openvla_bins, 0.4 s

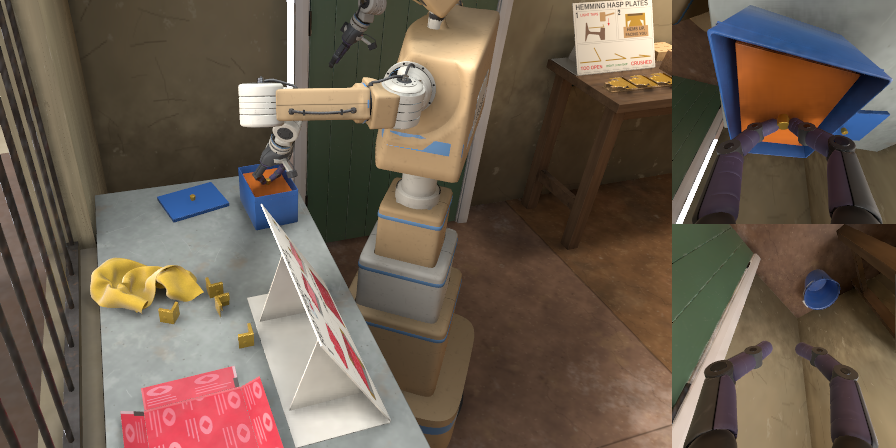R -4 -537 2043, -49 60 63, -36 52 -77, 26, tips 0 -22 146, 0 21 147. L -188 -124 1694, -30 51 80, -78 35 -52, 9, tips 0 12 145, 0 -13 146. Base. Camera 1018, 5 -80 -59

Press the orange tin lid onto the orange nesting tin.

128 128 128 128 128 128 53 128 128 128 128 128 128 128 128 129 128 128 128 20 128 148 137 128 101 143 128 128 128
